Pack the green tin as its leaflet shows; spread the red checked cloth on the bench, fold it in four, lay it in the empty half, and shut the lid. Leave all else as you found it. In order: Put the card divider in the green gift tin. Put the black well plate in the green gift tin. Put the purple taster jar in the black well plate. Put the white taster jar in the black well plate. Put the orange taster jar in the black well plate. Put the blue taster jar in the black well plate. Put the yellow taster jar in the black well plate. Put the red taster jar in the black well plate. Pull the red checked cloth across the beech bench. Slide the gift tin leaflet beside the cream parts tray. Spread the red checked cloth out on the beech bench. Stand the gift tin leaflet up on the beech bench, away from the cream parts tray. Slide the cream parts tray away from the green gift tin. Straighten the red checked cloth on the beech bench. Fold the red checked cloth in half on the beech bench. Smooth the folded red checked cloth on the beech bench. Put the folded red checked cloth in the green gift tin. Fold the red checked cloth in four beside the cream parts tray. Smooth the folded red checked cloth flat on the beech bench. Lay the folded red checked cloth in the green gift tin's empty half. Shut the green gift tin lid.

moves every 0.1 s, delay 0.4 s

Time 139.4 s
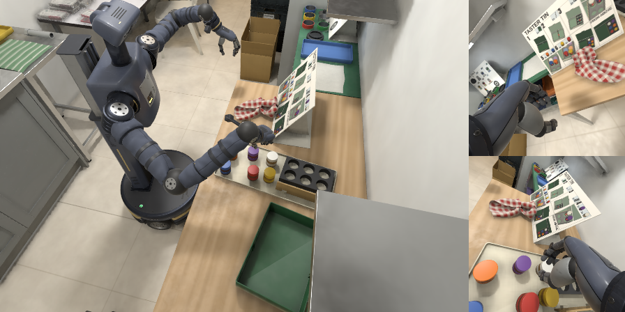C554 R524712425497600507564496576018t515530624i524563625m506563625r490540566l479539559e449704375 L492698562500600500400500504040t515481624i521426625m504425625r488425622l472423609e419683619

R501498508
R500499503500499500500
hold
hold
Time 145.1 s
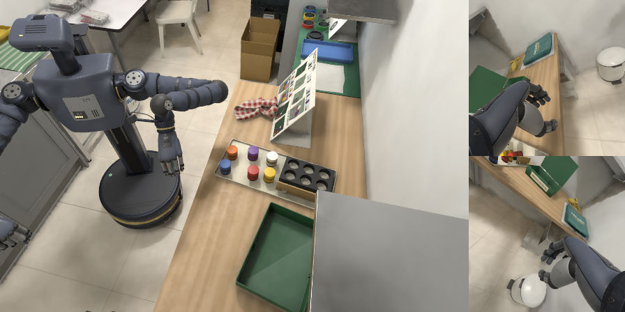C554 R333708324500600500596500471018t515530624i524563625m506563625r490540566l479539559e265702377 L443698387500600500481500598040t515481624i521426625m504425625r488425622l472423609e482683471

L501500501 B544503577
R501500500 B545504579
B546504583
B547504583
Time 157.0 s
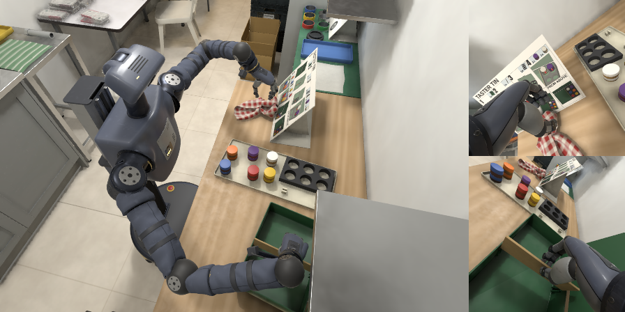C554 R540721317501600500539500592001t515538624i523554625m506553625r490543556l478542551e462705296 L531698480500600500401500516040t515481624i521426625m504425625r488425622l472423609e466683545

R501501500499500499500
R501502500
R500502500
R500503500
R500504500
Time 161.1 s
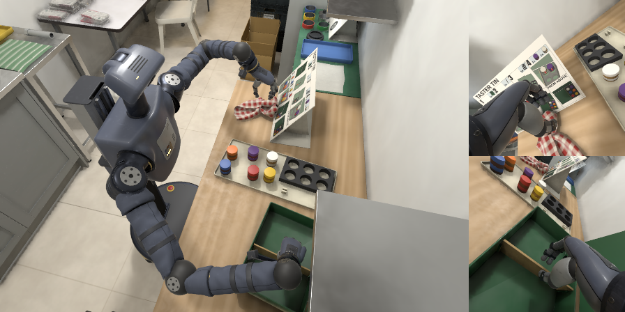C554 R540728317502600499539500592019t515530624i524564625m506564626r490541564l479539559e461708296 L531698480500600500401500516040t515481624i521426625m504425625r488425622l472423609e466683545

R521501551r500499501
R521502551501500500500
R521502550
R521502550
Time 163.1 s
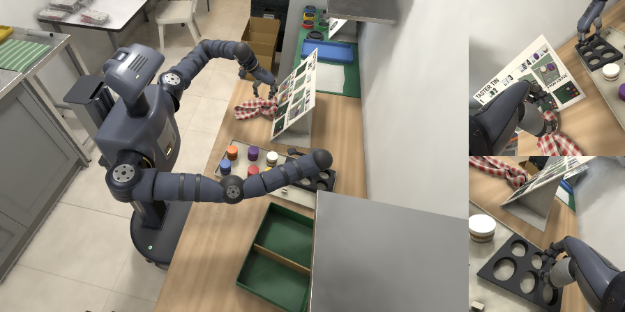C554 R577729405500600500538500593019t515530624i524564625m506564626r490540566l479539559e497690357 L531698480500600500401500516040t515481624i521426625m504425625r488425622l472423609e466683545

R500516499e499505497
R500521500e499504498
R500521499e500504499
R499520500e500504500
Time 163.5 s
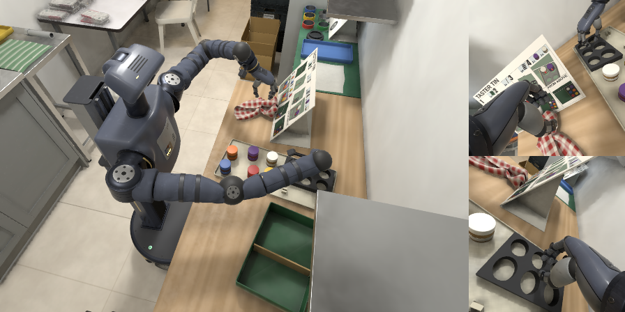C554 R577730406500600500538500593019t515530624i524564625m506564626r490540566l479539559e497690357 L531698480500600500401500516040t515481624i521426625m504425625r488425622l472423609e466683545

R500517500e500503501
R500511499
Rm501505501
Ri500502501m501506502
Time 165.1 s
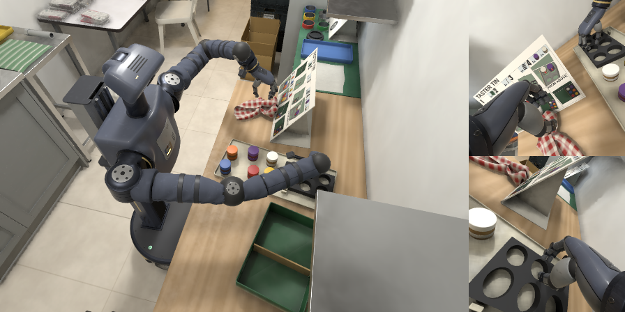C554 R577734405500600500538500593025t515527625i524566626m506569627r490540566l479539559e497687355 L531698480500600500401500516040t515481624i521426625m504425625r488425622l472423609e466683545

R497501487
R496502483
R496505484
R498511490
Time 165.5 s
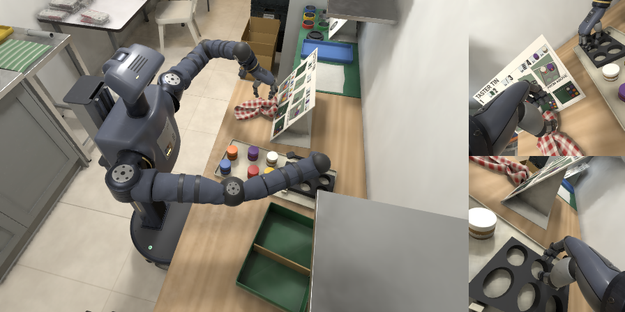C554 R577734405500600500538500593022t515528625i524565626m506566625r490540566l479539559e497687355 L531698480500600500401500516040t515481624i521426625m504425625r488425622l472423609e466683545

R499516497
R500518500
R500516500
R500508500
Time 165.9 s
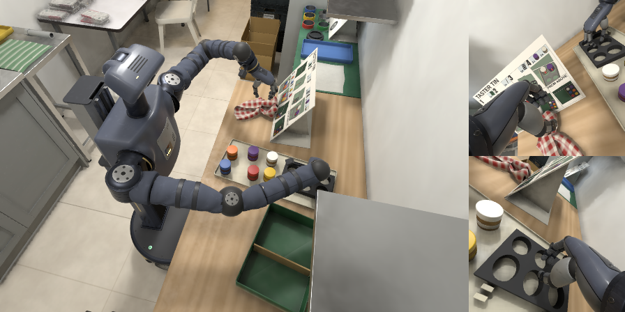C554 R576736399500600500538500593022t515528625i524565626m506566625r490540566l479539559e496689347 L531698480500600500401500516040t515481624i521426625m504425625r488425622l472423609e466683545

hold
hold
Rt500506499i500494499m500496500
Rm500495500
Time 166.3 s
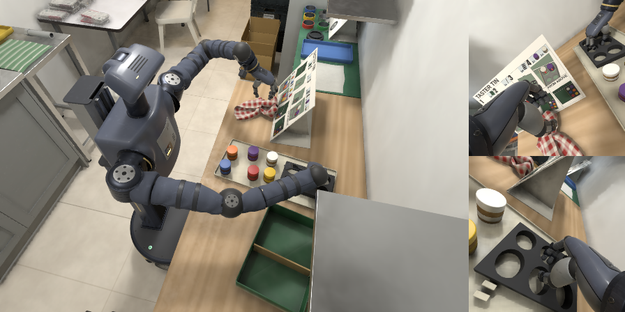C554 R576742398500600500538500593022t515528625i524565626m506566625r490540566l479539559e496693347 L531698480500600500401500516040t515481624i521426625m504425625r488425622l472423609e466683545

Rt500506500i500494500m500495500
Rt500504500i500496500m500495500
Rt500504500i500495500m500495500
Rt500505500i500495500m500495500
Rt499500500i499500500m500495500
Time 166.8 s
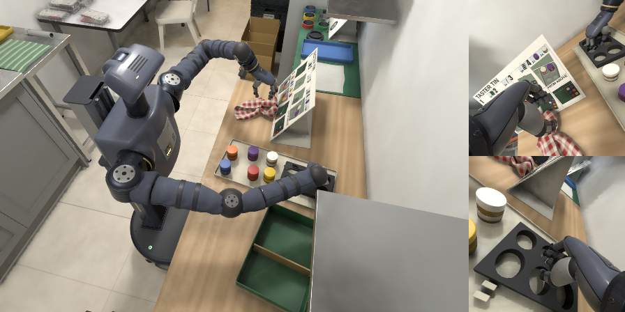C554 R576742398500600500538500593013t515533624i524560625m506562625r490540566l479539559e496693347 L531698480500600500401500516040t515481624i521426625m504425625r488425622l472423609e466683545

R499501500t500503499i499498499m500499499
Rt501508497i499496498m500498498r500501498l500501499
Rt501513495i499494498m499496497r500500497l500500497
R500500500r500500497
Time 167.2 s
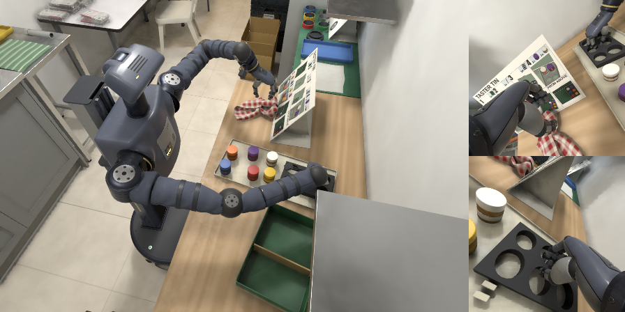C554 R576742399500600500538500593006t515535625i524557626m507557626r490540566l479539559e496693347 L531698480500600500401500516040t515481624i521426625m504425625r488425622l472423609e466683545

Rr500500497l501500497
Rt501511497i499494498m500495498r500500497
Rr500500497l501501498
R500498500r500500497l500500498
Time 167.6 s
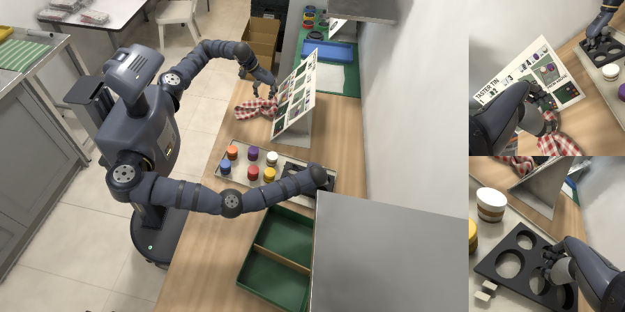C554 R576743398500600500538500593005t515536624i523556625m506557625r490540564l479539557e496693347 L531698480500600500401500516040t515481624i521426625m504425625r488425622l472423609e466683545

R500490500
R500478500r500501497l500500498
R500464500
R500456499e503476498
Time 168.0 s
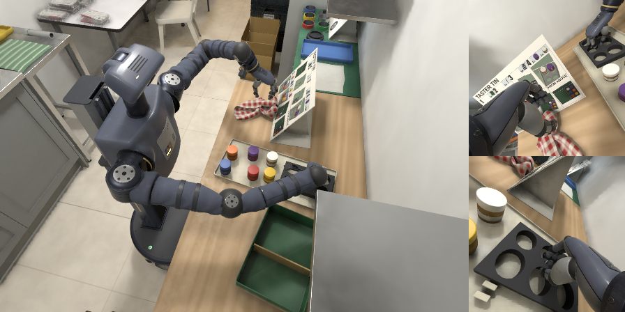C554 R576742398500600500538500593005t515536624i523556625m506556625r491540561l479540554e496693347 L531698480500600500401500516040t515481624i521426625m504425625r488425622l472423609e466683545

R499461499r499501499l500501499e502477498
R499471500
R500485500
R500495500r500501499l500501499
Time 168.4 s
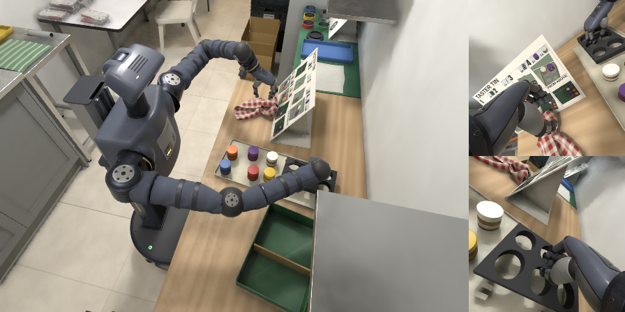C554 R576732399500600500538500593005t515536624i523556625m506557625r491541557l479540552e496689346 L531698480500600500401500516040t515481624i521426625m504425625r488425622l472423609e466683545

hold
hold
R495499490
R489497480
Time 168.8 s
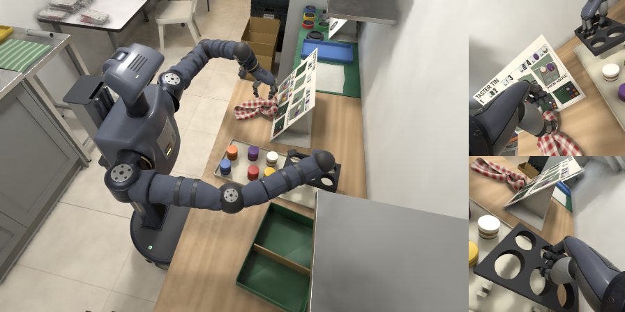C554 R576721398500600500538500593005t515536624i523556625m506557625r490542557l479541551e497682346 L531698480500600500401500516040t515481624i521426625m504425625r488425622l472423609e466683545

R482496467500501499500
R476495459e481505445
R474494455500501499500e477501445
R474494455499501499500
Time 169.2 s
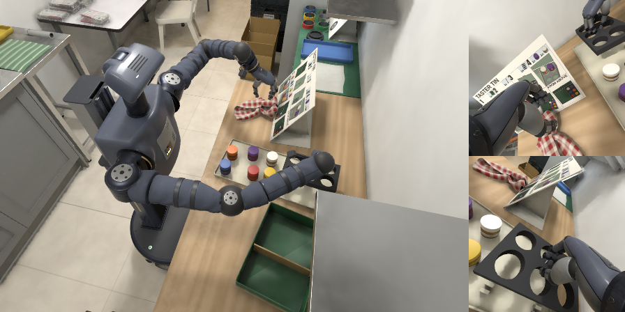C554 R574721396500600500538500593005t515537624i523556625m506557625r490542556l478541551e496682344 L531698480500600500401500516040t515481624i521426625m504425625r488425622l472423609e466683545

R474494455500502499500
R474495454
R475495453500501500500
R476495452499501499500
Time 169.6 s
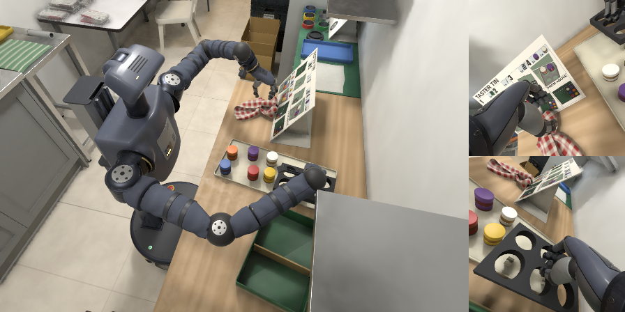C554 R565719379503600499539500592005t515537624i523556625m506557625r490542556l478541551e489684323 L531698480500600500401500516040t515481624i521426625m504425625r488425622l472423609e466683545

R477496452e469499469
R478497452500501499500e469499472
R479497452e469498475
R480497451500501500500
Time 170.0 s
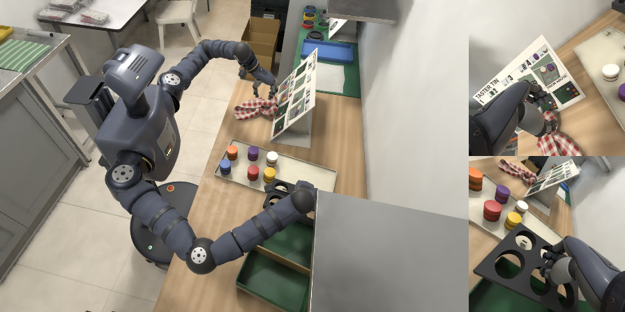C554 R554717359504600499541499591005t515537624i523556625m506557625r490542556l478541551e477686305 L531698480500600500401500516040t515481624i521426625m504425625r488425622l472423609e466683545

R482497451499501500500
R483498451499501499500
R484499450
R484500450500501500500
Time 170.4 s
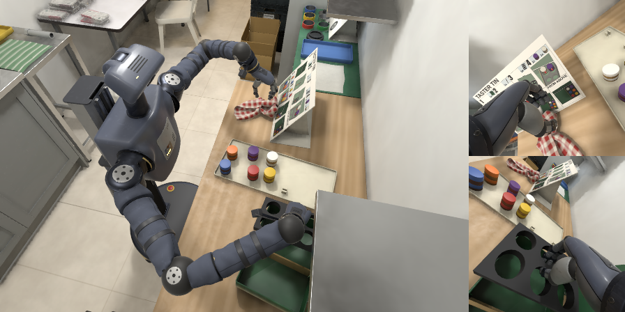C554 R545716338506600499542499591005t515537624i523556625m506557625r490542556l478541551e464686292 L531698480500600500401500516040t515481624i521426625m504425625r488425622l472423609e466683545

R485501451500501499500e479496490
R486504455500501499500
R490509469
R495515485
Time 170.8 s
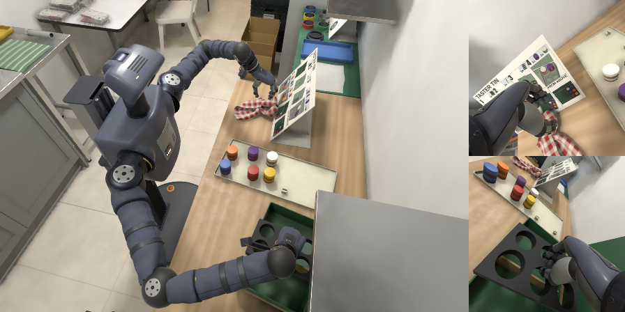C554 R538715317508600498544499590005t515537624i523556625m506557625r490542556l478541551e452686285 L531698480500600500401500516040t515481624i521426625m504425625r488425622l472423609e466683545

R499511495499500500500
R500504499
hold
hold
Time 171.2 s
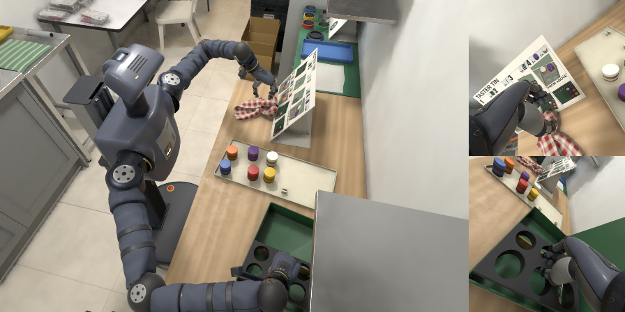C554 R533718301509600498545498589005t515537624i523556625m506557625r490542556l478541551e445685282 L531698480500600500401500516040t515481624i521426625m504425625r488425622l472423609e466683545

hold
R500505501
R500509501501501500500
R500512500
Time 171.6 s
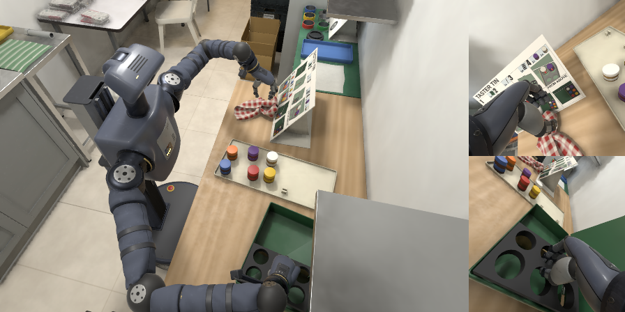C554 R533720300509600497545498589005t515537624i523556625m506557625r490542556l478541551e444686281 L531698480500600500401500516040t515481624i521426625m504425625r488425622l472423609e466683545

R499512500
R497509501
R496505502501500501500
R498504501502500503500
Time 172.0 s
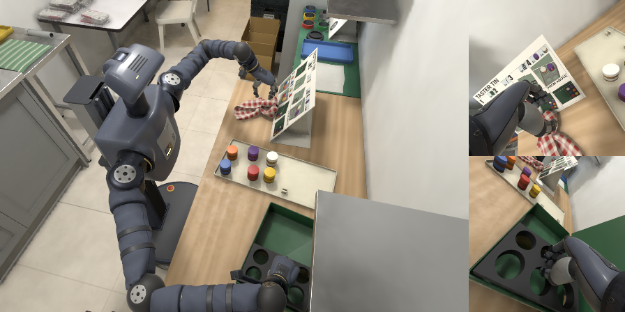C554 R533723300509600498545498589005t515537624i523556625m506557625r490542556l478541551e444687281 L531698480500600500401500516040t515481624i521426625m504425625r488425622l472423609e466683545

R501506500503500506500
R503507499503500506500
R503507499502500504500
R501504499
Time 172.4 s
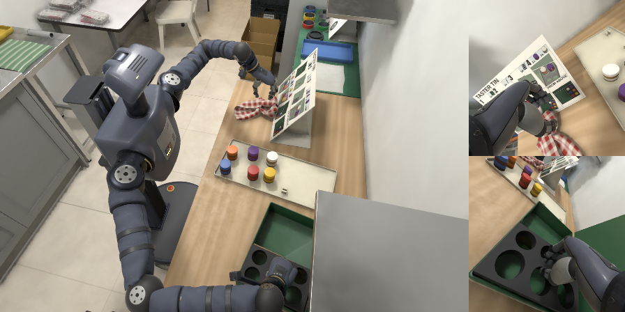C554 R531726301507600499546497589005t515537624i523556625m506557625r490542556l478541551e442688281 L531698480500600500401500516040t515481624i521426625m504425625r488425622l472423609e466683545

hold
hold
hold
R500506500
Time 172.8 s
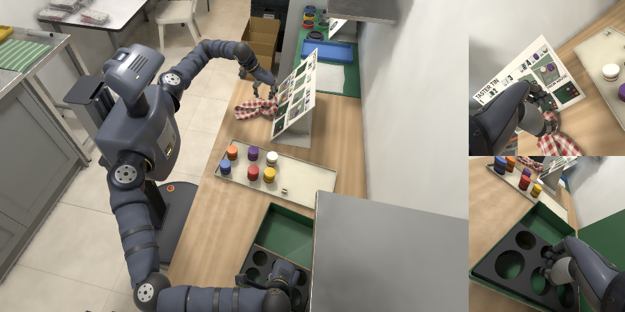C554 R532729300500600503546497589005t515537624i523556625m506557625r490542556l478541551e446689283 L531698480500600500401500516040t515481624i521426625m504425625r488425622l472423609e466683545

R500513500
R500517500
R500518500
R500518500
R499517500
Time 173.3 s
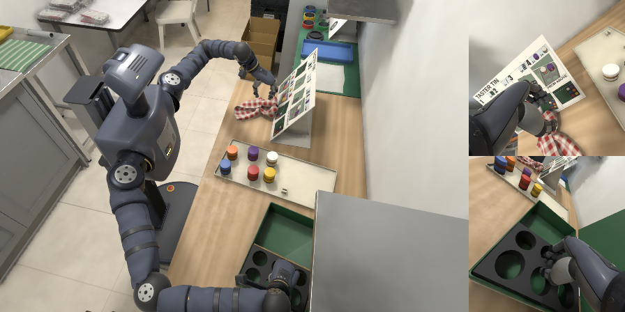C554 R532730300501600503546498589005t515537624i523556625m506557625r490542556l478541551e447690283 L531698480500600500401500516040t515481624i521426625m504425625r488425622l472423609e466683545

R500514500
R500510500
R500505501t502511496r500501500
hold
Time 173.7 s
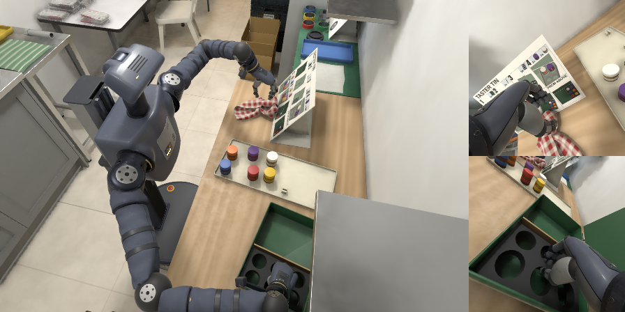C554 R532738300500600503546498589005t515537624i523556625m506557625r490542556l478541551e446693283 L531698480500600500401500516040t515481624i521426625m504425625r488425622l472423609e466683545

hold
hold
Rt501506498i500497499m500497499
Rt500500501i500501500m500500501
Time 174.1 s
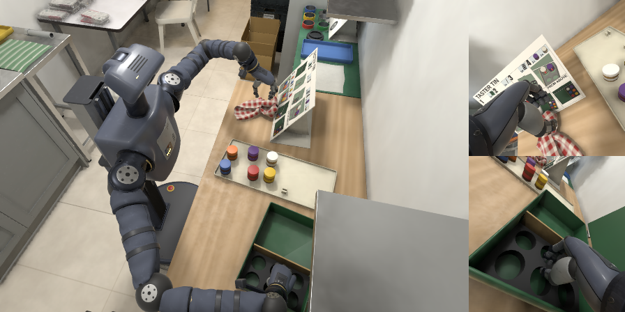C554 R532742300501600503546497589005t515536624i523556625m506557625r490542556l478541551e446694284 L531698480500600500401500516040t515481624i521426625m504425625r488425622l472423609e466683545

Rt500499500i500502500m500502500
Rt500498500i500503500m500503500
Rt500497499i500504500m500504499
Rt500495500i500506500m500505500r500499502l500499501
Rr500500504l500498505
Rr500498506
Rm500501500r500499503
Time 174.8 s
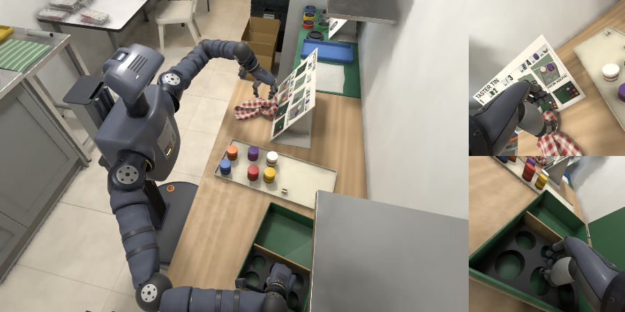C554 R532743300500600502546498589010t515534624i524559625m507559625r490543556l478541551e446694284 L531698480500600500401500516040t515481624i521426625m504425625r488425622l472423609e466683545

Rr500497504l501500502
Rr500498503
Rr500499503l500500502
R500495500l500500502
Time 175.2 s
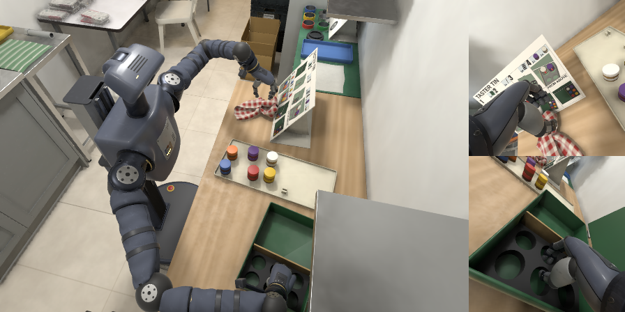C554 R532743300500600502546498589019t515530624i524564625m507563625r490541561l478539555e446694284 L531698480500600500401500516040t515481624i521426625m504425625r488425622l472423609e466683545

R500487500r500501501e499491498
R500478500r500501501l500500502
R499471499
R499467500
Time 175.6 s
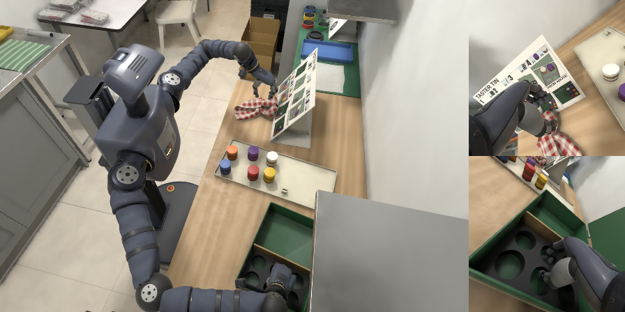C554 R532742300500600503546498589019t515530624i524564625m507564625r490539565l478539557e446694284 L531698480500600500401500516040t515481624i521426625m504425625r488425622l472423609e466683545

R500464500l501500500
R500467500
R500473500
R500483500
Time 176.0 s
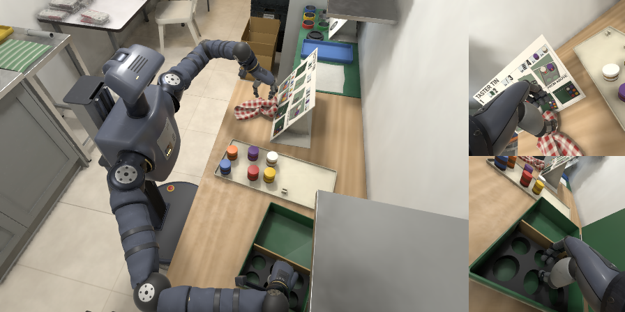C554 R532732300501600502546498589019t515530624i524564625m507564625r490540566l478539559e446690283 L531698480500600500401500516040t515481624i521426625m504425625r488425622l472423609e466683545

R500493500
hold
hold
Rt500499500i500502500
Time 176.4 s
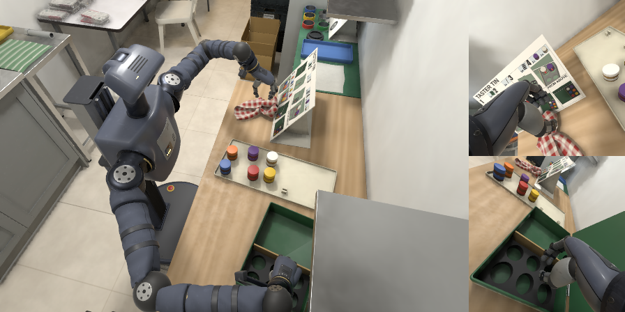C554 R532720300501600502546497589019t515530624i524564625m507564625r490540566l479539559e447686283 L531698480500600500401500516040t515481624i521426625m504425625r488425622l472423609e466683545

Rt500490502i499512503m499492494
Rt500476502i496527502m498481476
Rt500465499i493534498m499482462
Rt501470497i494528496m500492462
Rt500481496i495516496m501498478
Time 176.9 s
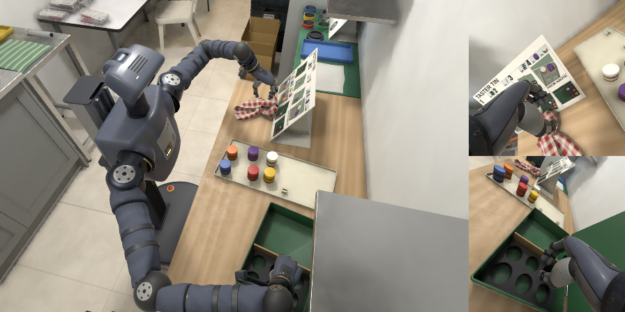C554 R532719300501600503546498589020t515529625i524565626m506563625r490540566l479539559e448686283 L531698480500600500401500516040t515481624i521426625m504425625r488425622l472423609e466683545

Rt500491498m501500489
Rm501499494
hold
R499500506t501514502i500492502
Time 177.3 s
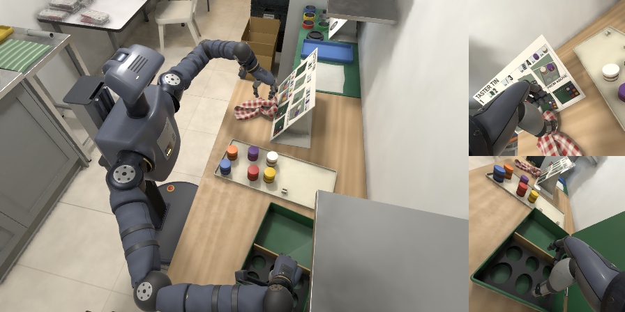C554 R532719300501600503546498589065t515493624i517603625m505544582r490540566l479539559e448686283 L531698480500600500401500516040t515481624i521426625m504425625r488425622l472423609e466683545

R498500516499503499500t501517502i500488502
R497499530499506499500t500514501i500488501
R496499544499508499500t500510500i500488500e490499496
R495499551499510499500t500503500i500491500e493498497
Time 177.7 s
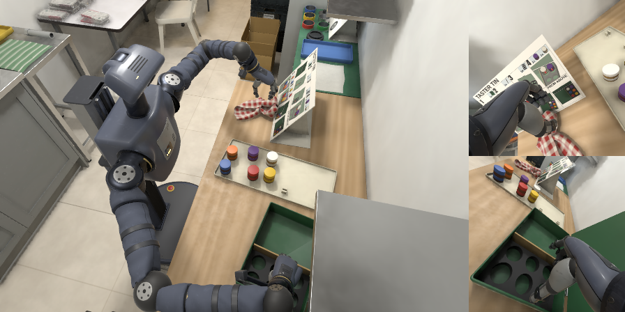C554 R532719301501600503546498589072t515488623i515606624m506543574r490540566l479539559e448686283 L531698480500600500401500516040t515481624i521426625m504425625r488425622l472423609e466683545

R495499554499510499500t500504500i500495500e495498498
R495499554499510499500e501497500
R495500554499511499500t500507499i500495500m500500498r500500499l500500499
R495499555499511499500t500499500i500499500m499500500r499500500l500500501
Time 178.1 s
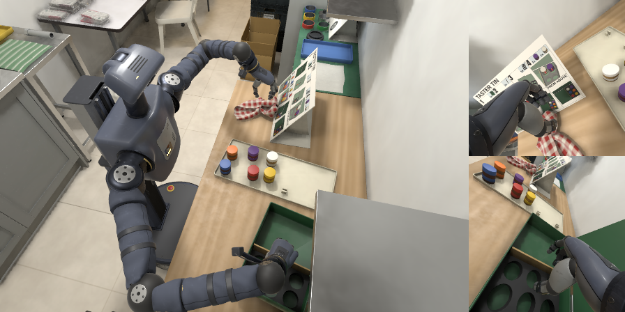C554 R531719315502600500554499584045t515506625i515589625m507543574r490540566l479539559e444686282 L531698480500600500401500516040t515481624i521426625m504425625r488425622l472423609e466683545

R495499555499510499500t500503500i500494500m500500499r500500499l500500499
R495499554499510499500t500497500i500502500m500500501r500500501l500500501
R495499554499511499500t500499500
R495500554499511500500m500500501
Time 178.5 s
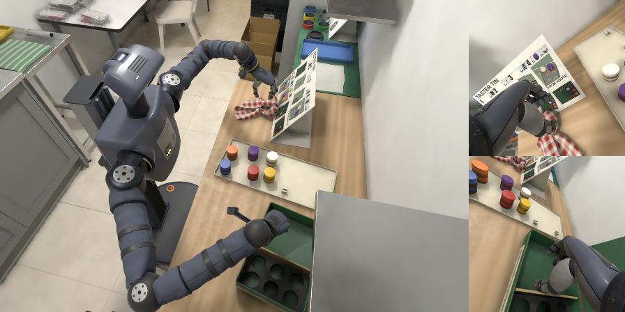C554 R529719338503600498566500575037t515511624i515583626m507543573r490540565l479539559e445685282 L531698480500600500401500516040t515481624i521426625m504425625r488425622l472423609e466683545

R495500554499511500500e538495524
R495499554499510499500
R495499554498510499500
R495499554498511499500
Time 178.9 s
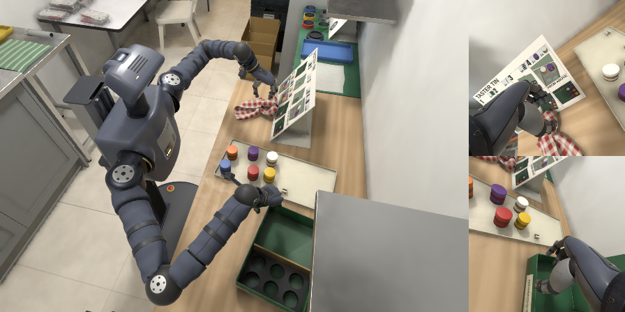C554 R527718361504600495577500564040t515509625i515584626m506543574r490540566l479539560e455685286 L531698480500600500401500516040t515481624i521426625m504425625r488425622l472423609e466683545

R495499554499511499500
R495500555499510499500
R495500554499510499500e535491556
R495499554498511499500
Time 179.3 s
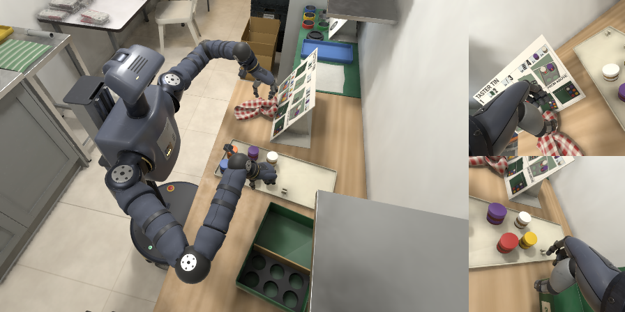C554 R525718384504600492586501551040t515509625i515585626m506543574r490540566l479539560e472683298 L531698480500600500401500516040t515481624i521426625m504425625r488425622l472423609e466684545

R495499554498511499500
R495502553499510499500
R496507549499509499500
R496513537499507499500
